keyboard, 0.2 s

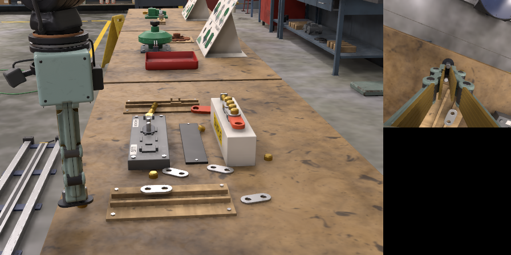R -202 379 758, 1 100 0, -30 0 95, 10. Camera 1303, 0 34 94, 100 0 0

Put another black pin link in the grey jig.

> d14 r14 w45 q10 l1 x10
